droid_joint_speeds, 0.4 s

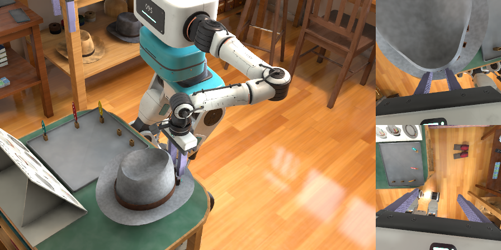R joints 131 33 -103 95 -56 97 -119, 417 -143 356, 0 0 -100, 0 -100 0, 128. L joints 101 98 -107 117 86 -85 19, 315 474 96, 0 0 -100, 1 -100 0, 39. Torso joints 318. Base. Camera 909 1291 1164, -46 -60 -66, -83 56 7

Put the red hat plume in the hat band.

[0.00, 0.00, 0.00, 0.00, 0.00, 0.00, 0.00, 0.00, 0.02, 0.00, 0.05, 0.01, 0.03, -0.07, 0.00, 0.70, 0.000, 0.000, 0.000, 0.000]
